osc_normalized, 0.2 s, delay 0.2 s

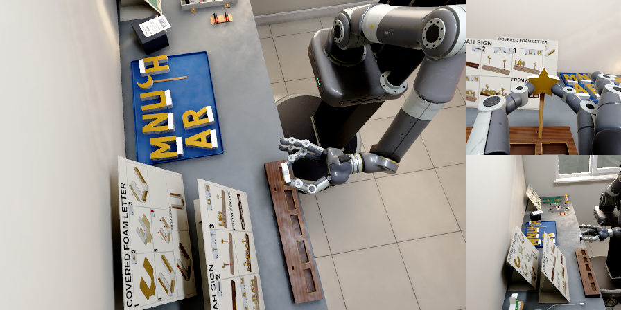R 340 411 213, 99 -3 -10, -3 -100 1, 29, tips 0 -28 176, 30 95 176, 0 24 178, -30 95 176. Base. Camera 562 662 1125, -6 -35 -94, -99 15 0

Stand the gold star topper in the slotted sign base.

[0.000, 0.000, 0.000, 0.000, 0.000, 0.000, 0.80, 0.000, 0.000, 0.000, 0.000, 0.031, -0.015, 0.000, 0.000, 0.000, 0.000, 0.030, -0.013, 0.000, 0.000, 0.000]
